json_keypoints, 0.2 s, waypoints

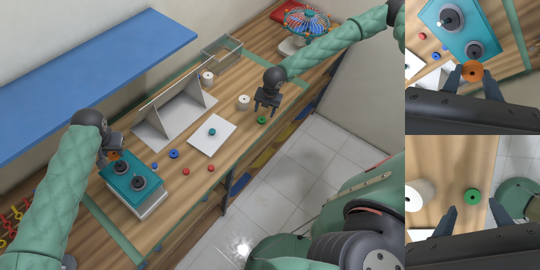R 610 -229 80, 0 0 -100, -92 -40 0, 64. L 738 421 264, 13 -11 -99, 64 77 0, 40. Base. Camera 206 489 1021, 43 -37 -82, -65 -76 0
{"right": {"points": [609.9, -228.8, 199.7, 648.3, -212.4, 79.7, 571.6, -245.6, 79.8]}, "left": {"points": [722.9, 434.4, 382.5, 757.7, 444.2, 264.2, 719.1, 398.0, 264.3]}, "base": [0.0, 0.0, 0.000]}

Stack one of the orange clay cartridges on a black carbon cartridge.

{"right": {"points": [610.1, -228.7, 199.7, 648.4, -212.3, 79.7, 571.7, -245.5, 79.8]}, "left": {"points": [723.5, 434.6, 367.6, 755.3, 440.8, 249.3, 722.9, 401.9, 249.4]}, "base": [0.0, 0.1, 0.000]}
